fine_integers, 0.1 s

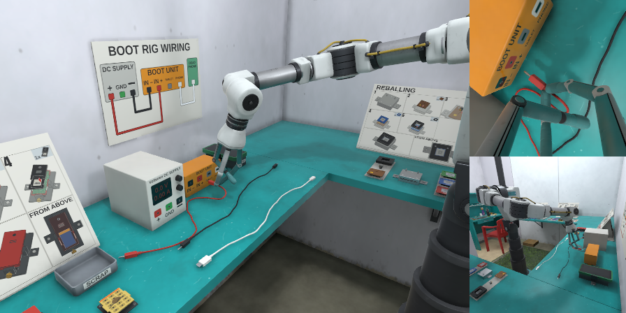R 622 83 51, 30 8 -95, -95 -7 -31, 29, tips 0 53 155, 3 1 195, -7 1 195. Base. Camera 24 702 487, 60 -71 -38, -76 -65 -1
62209,8259,5081,-21104,19352,-2523,2941,0,5301,15467,286,124,19472,-717,55,19534,0,0,0

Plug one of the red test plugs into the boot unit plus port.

63435,8195,5000,-21455,18917,-2428,3093,0,5301,15468,-915,-210,18930,251,109,19227,-2,1,0
